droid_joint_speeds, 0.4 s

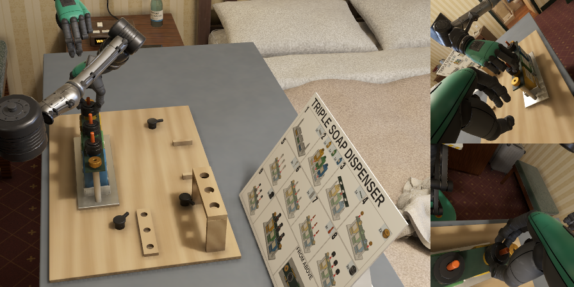R joints 106 0 -79 52 123 -98 -82, 495 99 147, -1 0 -100, -77 64 0, 29, tips 15 25 124, 24 68 125, 7 68 125, -10 40 63, -21 39 57. L joints 122 83 -95 101 140 -73 -64, 472 282 202, 13 -27 -96, -16 94 -29, 20, tips 15 -29 125, 24 -64 125, 6 -64 126, -10 -40 66, -21 -39 59. Torso joints 171. Base. Camera 483 -1174 902, 20 80 -56, 98 -22 4

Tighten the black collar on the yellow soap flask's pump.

[0.07, 0.67, -0.18, 1.14, -0.34, 1.16, 1.80, 0.86, 0.001, 0.014, -0.003, -0.001, -0.008, -0.002, -0.002, -0.005, -0.001, 0.000, 0.000, -0.008, 0.001, 0.002, -0.006, 0.00, 0.00, 0.00, -0.01, 0.00, 0.00, -0.01, 0.79, 0.000, 0.000, 0.000, 0.000, 0.000, 0.000, 0.000, 0.000, 0.000, 0.000, 0.000, 0.000, 0.000, 0.000, 0.000, 0.001, 0.000, 0.000, 0.000]
